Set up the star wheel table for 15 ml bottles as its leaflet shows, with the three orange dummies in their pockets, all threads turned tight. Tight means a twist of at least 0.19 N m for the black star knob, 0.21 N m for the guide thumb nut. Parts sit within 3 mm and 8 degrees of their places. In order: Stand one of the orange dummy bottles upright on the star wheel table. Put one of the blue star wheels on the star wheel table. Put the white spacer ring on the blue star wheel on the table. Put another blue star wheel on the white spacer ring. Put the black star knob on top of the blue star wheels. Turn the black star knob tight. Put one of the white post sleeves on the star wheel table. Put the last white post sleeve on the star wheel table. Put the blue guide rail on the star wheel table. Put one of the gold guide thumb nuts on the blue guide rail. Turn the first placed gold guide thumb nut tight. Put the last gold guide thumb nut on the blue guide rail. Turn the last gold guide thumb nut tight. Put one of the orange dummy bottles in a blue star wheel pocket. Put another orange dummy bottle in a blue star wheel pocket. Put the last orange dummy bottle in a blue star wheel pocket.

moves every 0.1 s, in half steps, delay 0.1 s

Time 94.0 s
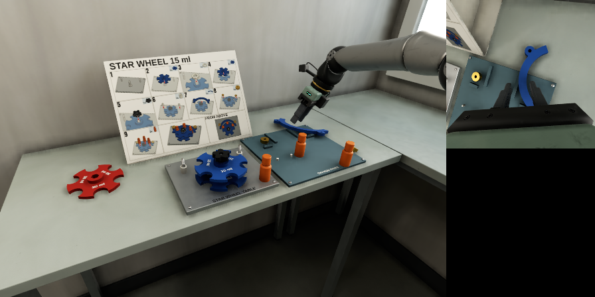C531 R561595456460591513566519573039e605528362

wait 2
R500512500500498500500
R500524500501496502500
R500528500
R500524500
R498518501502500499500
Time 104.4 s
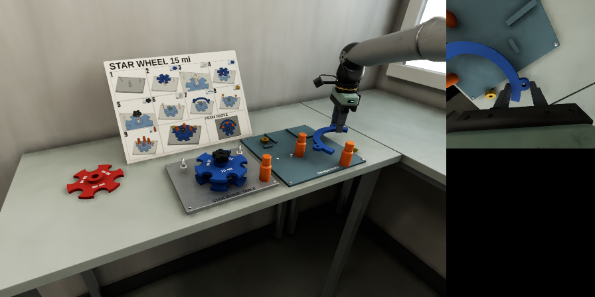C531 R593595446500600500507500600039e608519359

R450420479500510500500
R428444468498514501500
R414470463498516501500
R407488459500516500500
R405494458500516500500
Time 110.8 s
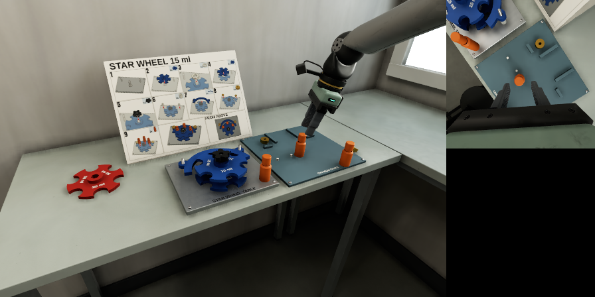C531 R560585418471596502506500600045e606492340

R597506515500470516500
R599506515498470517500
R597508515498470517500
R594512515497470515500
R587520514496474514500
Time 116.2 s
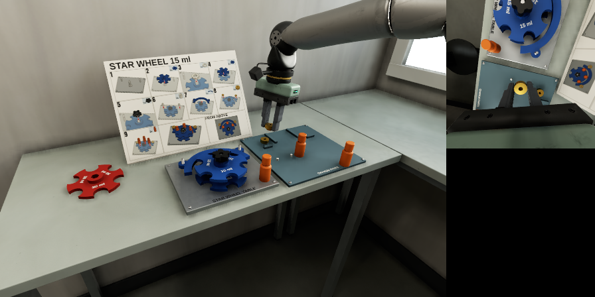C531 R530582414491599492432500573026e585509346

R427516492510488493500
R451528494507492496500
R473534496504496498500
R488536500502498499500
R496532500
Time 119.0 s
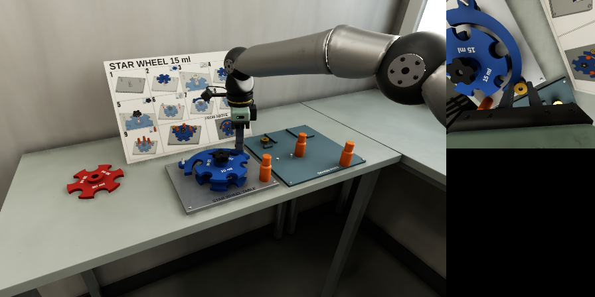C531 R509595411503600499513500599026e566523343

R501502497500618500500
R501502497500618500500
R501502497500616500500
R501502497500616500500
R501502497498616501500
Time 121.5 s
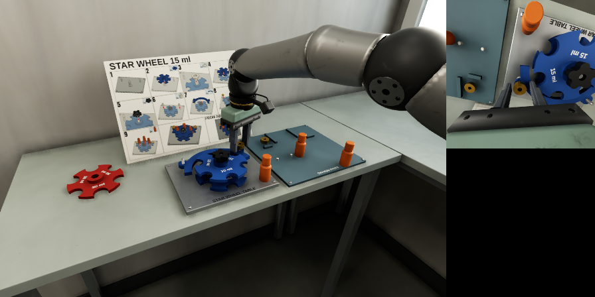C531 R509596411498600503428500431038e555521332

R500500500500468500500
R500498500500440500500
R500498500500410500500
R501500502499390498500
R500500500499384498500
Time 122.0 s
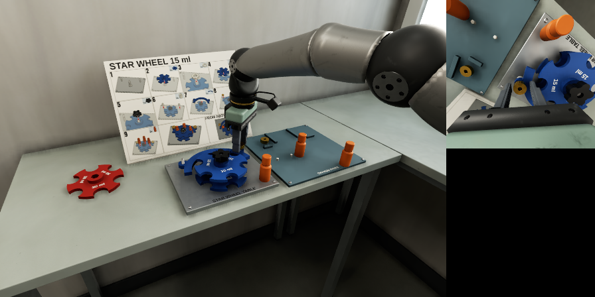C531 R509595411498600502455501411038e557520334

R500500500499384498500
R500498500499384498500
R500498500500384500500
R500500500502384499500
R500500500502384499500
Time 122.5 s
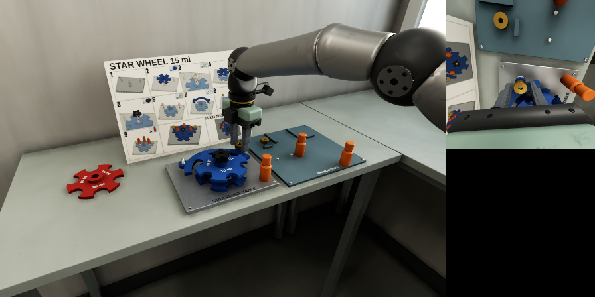C531 R509595411499600499567500426038e561521338

R500500500502384499500
R503498501500384500500
R500498500500384500500
R500502500500384500500
R500500500500384500500
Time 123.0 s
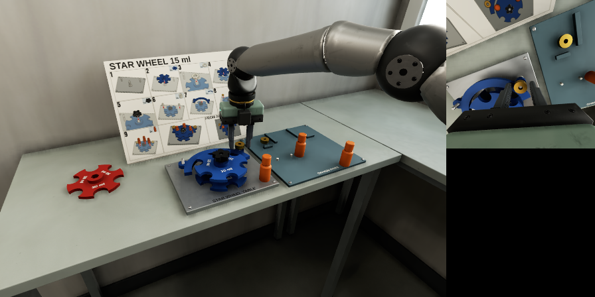C531 R509595411500600500596500527038e564521341

R500498500500384500500
R500500500500384500500
R500500500500384500500
R500500500500384500500
R500500500500384500500
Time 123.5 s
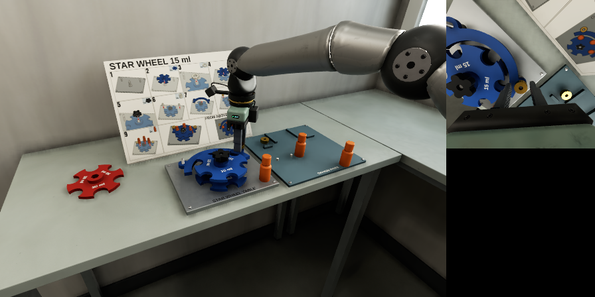C531 R510595411500600500520500598038e567521343

R500500500500384500500
R500500500500384500500
R500502500500384500500
R500502500500400500500
R500500500500426500500
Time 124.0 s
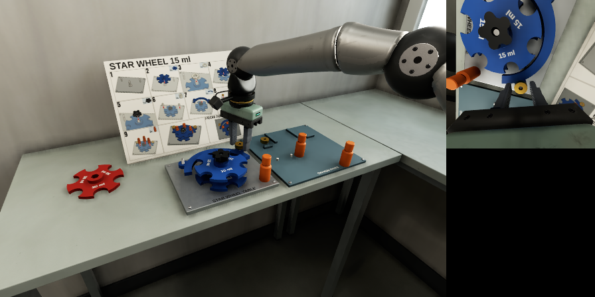C531 R509595411500600500421500562038e570522346

R500500500500456500462
R500500500500482500500
hold
hold
R500500500500512500500
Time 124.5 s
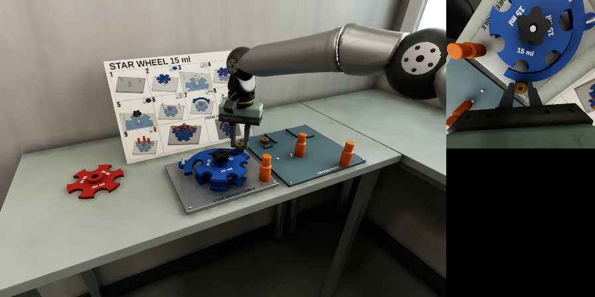C531 R509595411500600500404500528026e571522347

R500500500500532500500
R500500500500560500500
R500500500500590500500
R500500500500610500500
R500500500500616500500
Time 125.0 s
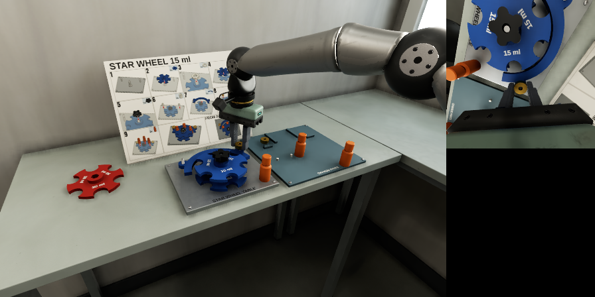C531 R509595411500600500425500566026e570522346

R500500500500616500500
R502500499500616500500
R502500499500616500500
R502500499500616500500
R501500497500616500500
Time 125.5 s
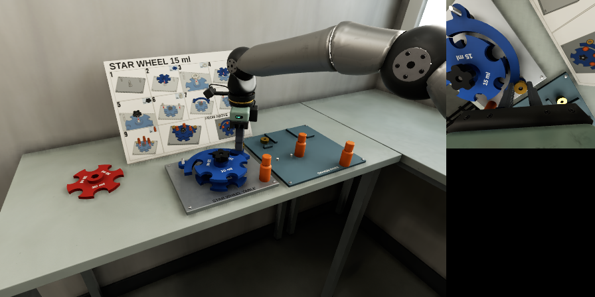C531 R509595411500600500526500597026e567521343

R501500497500616500500
R501500497500616500500
R501500497500616500500
R501500497499616498500
R501500497499616498500
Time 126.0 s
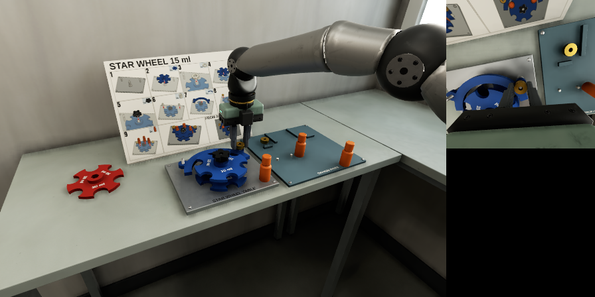C531 R509595411500600500598500521026e563520340

R501500497500616500500
R501500497500616500500
R499500498499618498500
R499500498500616500500
R499500498500616500500
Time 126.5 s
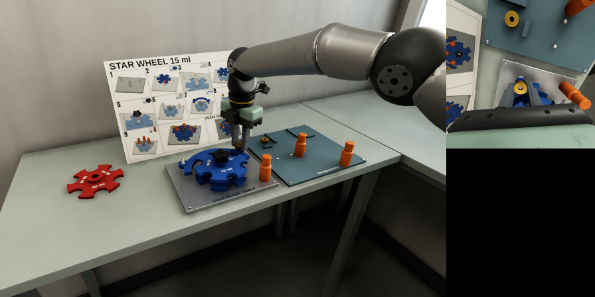C531 R509595411500600500562500422026e560522337

R499500498500616500500
R499500498500616500500
R499500498500616500500
R499500498500600500500
R499500498500574500500
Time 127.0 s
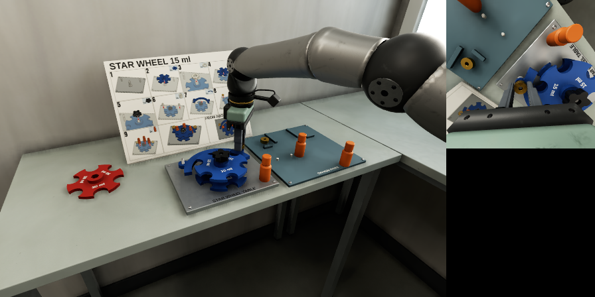C531 R509595411500600500459500409026e556523335

R499500498500546500500
R499500498500520500500
hold
hold
R499500498500498500512
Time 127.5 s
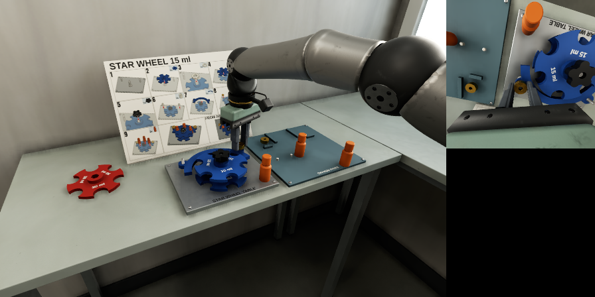C531 R509595411500600500427500431026e555523334

hold
hold
hold
R503500501500496500500
R503500501500478500500
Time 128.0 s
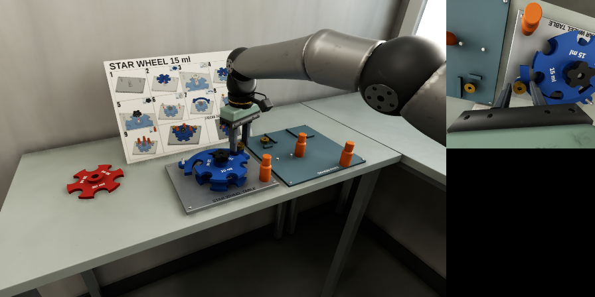C531 R509595411500600500428500431038e555523334

R501500502500456500500
R500500500500424500500
R500500500500396500500
R500500500500386500500
R500500500500384500500
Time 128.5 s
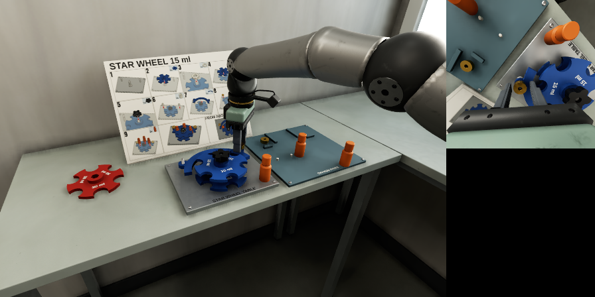C531 R509595411500600500475500403038e557522335

R499500498500384500500
R500500500500384500500
R501500502500384500500
R500500500500384500500
R500500500499384498500
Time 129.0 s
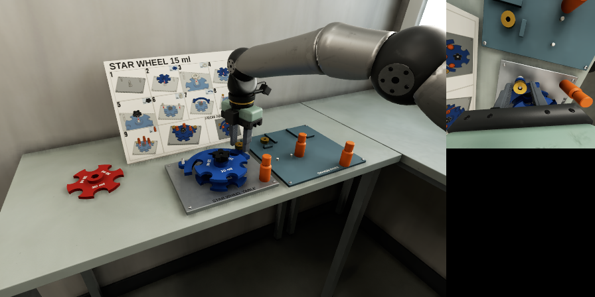C531 R510595411500600500575501434038e560521338

R500500500499384498500
R500500500500384500500
R500498500500384500500
R500500500500384500500
R500502500500384500500
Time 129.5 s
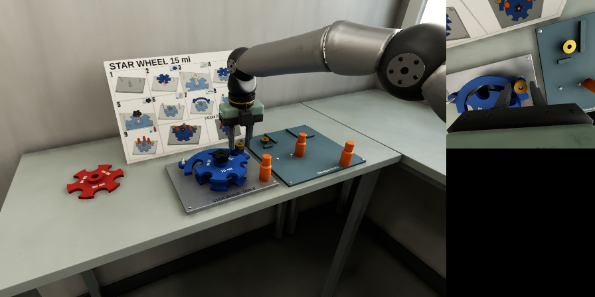C531 R509595411500600500593500537038e564520340

R500500500500384500500
R500500500499384498500
R500500500499384498500
R500500500500384500500
R500500500500384500500
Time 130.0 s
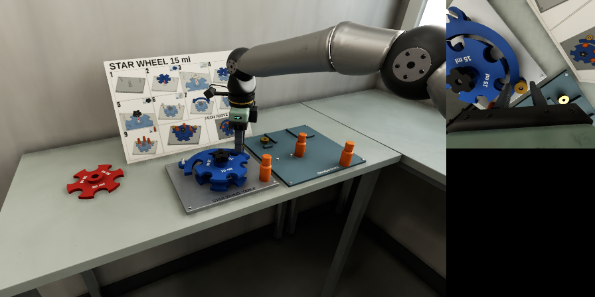C531 R509595411501600500509500600038e567521343

R500500500500384500500
R500500500500384500500
R500500500500390500500
R500502500500412500500
R500500500500440500462
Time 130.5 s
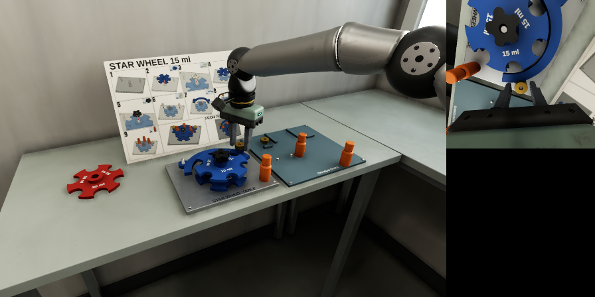C531 R509595411500600500416500554038e570522346

R500500500500470500500
R500500500500490500500
hold
R500500500500504500500
R500500500500522500500
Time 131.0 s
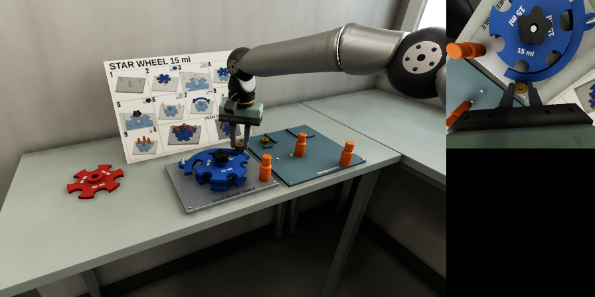C531 R509595411500600500404500528026e571522347

R500500500500546500500
R500500500500576500500
R500500500500602500500
R500500500500614500500
R502500499500616500500
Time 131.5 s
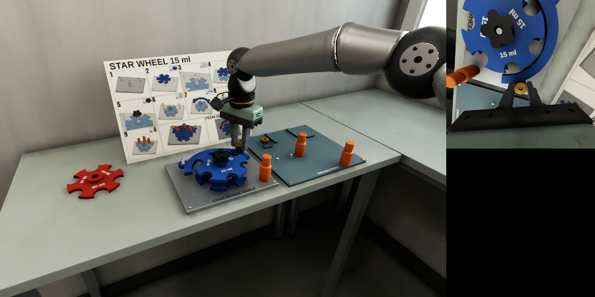C531 R509595411500600500433500574026e570522345

R502500499500616500500
R502500499500616500500
R502500499500616500500
R502500499500616500500
R501500497500616500500
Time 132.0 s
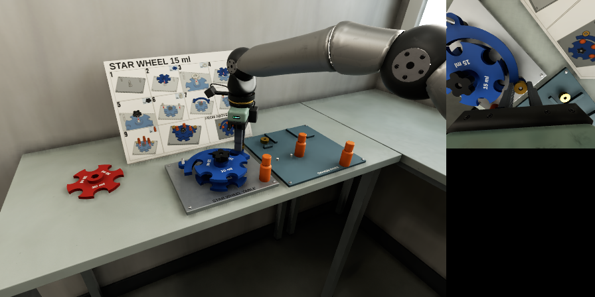C531 R509595411500600500536500593026e566521342

R501500497500616500500
R501500497500616500500
R501500497500616500500
R501500497500616500500
R501500497498616501500
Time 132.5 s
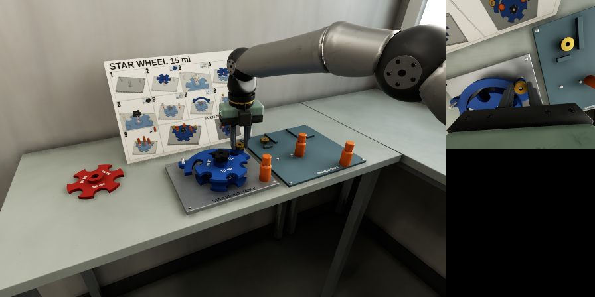C531 R509595411500600500599500510026e563521340

R501500497498616501500
R501500497500616500500
R499500498500616500500
R499500498500616500500
R499500498500616500500
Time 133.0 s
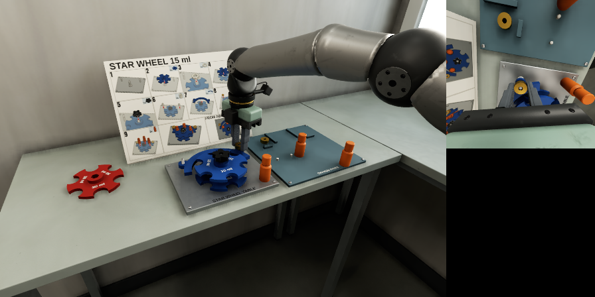C531 R510596411500600500554500416026e559522337

R499500498500616500500
R499500498500616500500
R499500498500612500500
R499500498500588500500
R499500498500560500500
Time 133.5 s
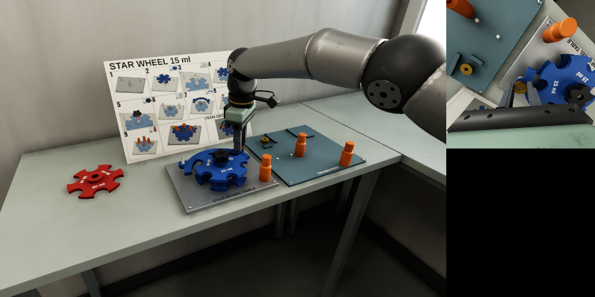C531 R510596411500600500459500409026e556523335

R499500498500532500500
hold
hold
R499500498500500500512
hold
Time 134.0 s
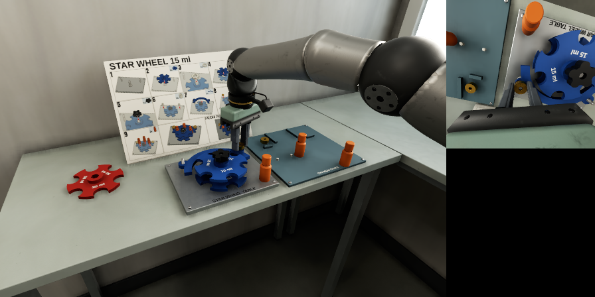C531 R510596411500600500427500431026e555523334

R500500500500498500500
hold
R501502502500496500500
R500500500500478500500
R500500500500454500500
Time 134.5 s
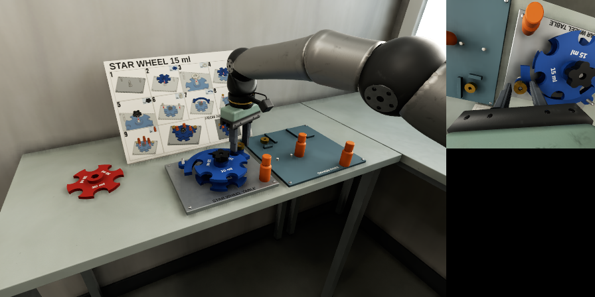C531 R509596411500600500428500430038e555524334

R500500500500424500500
R500500500500398500500
R500498500500386500500
R502500499500384500500
R500500500500384500500
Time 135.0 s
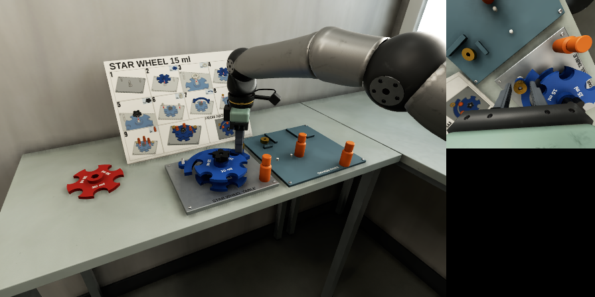C531 R509596411500600500497500400038e557522336

R500500500500384500500
R500500500500384500500
R500500500500384500500
R500500500500384500500
R500500500500384500500
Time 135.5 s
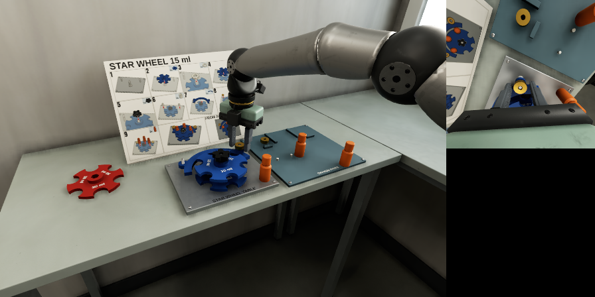C531 R509596411500600500588500452038e561521338

R500500500499384498500
R500500500499384498500
R500500500500384500500
R500500500500384500500
R500500500500384500500
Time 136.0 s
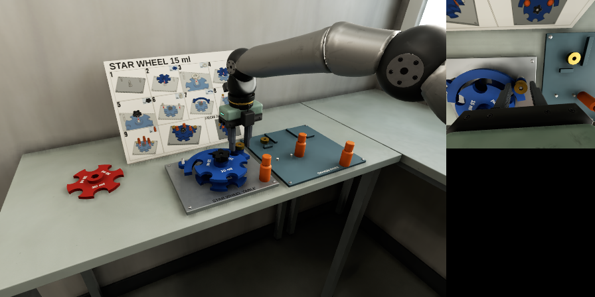C531 R509596411500600500583500556038e564521341

R500500500500384500500
R502498499500384500500
R500500500500384500500
R500502500500384500500
R500500500500384500500
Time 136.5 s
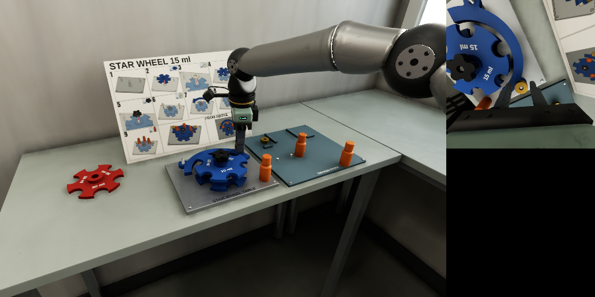C531 R509596411500600500487500599038e568521344

R500500500500384500500
R500500500500388500500
R500500500500412500500
R500500500500440500462
R500502500500470500500
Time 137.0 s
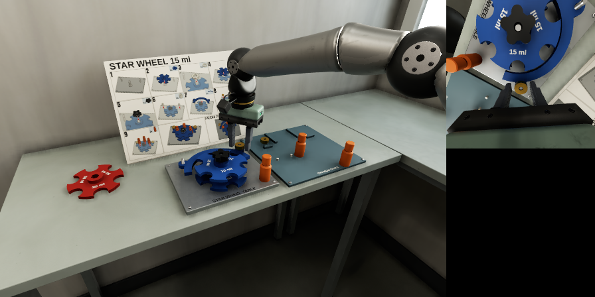C531 R509595411500600500409500541038e571522346

R500502500500490500500
hold
R500502500500504500500
R500502500500522500500
R500502500500546500500
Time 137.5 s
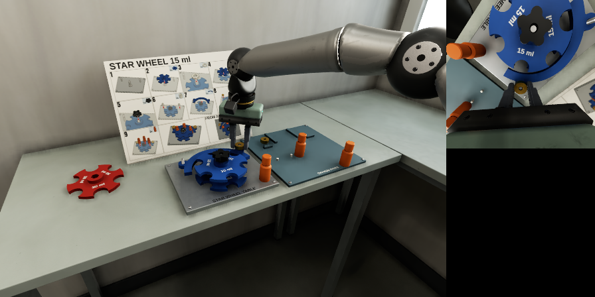C531 R509596411500600500404500529026e571522347

R500502500500578500500
R500502500500602500500
R502502499500612500500
R502502499500616500500
R502502499499618498500
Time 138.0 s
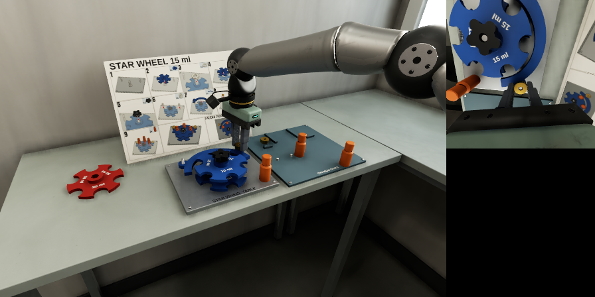C531 R509596411500600500441500581026e569521345

R502502499499616498500
R502502499500616500500
R502502499500616500500
R501502497500616500500
R501502497499616498500
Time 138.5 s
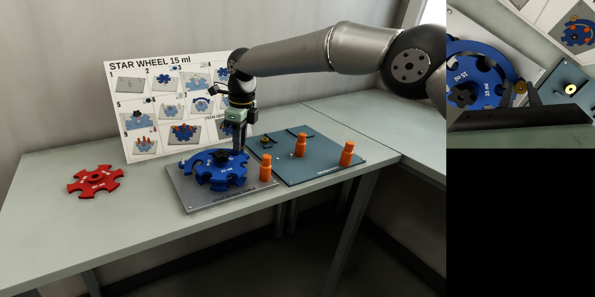C531 R509596411500600501546500589026e565521342

R501502497497616499500
R501502497498616501500
R501502497500616500500
R501502497500616500500
R501502497500616500500
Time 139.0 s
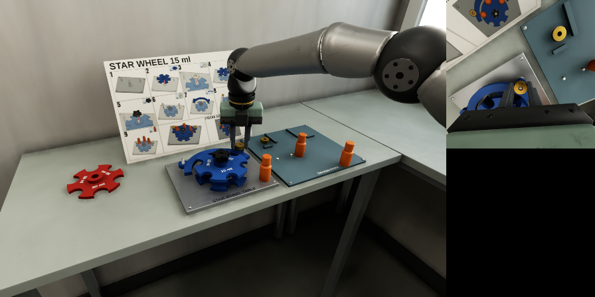C531 R509596411500600500599500488026e562521339

R501502497500616500500
R499502498500616500500
R499502498500618500500
R499502498500616500500
R499502498500616500500
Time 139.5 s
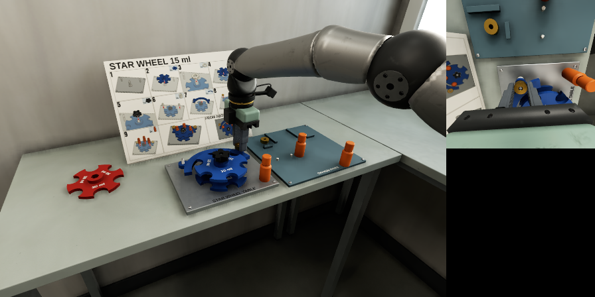C531 R510596411500600500534500406026e558522337

R499502498500616500500
R499502498500612500500
R499502498500588500500
R499502498500560500500
R499502498500532500500
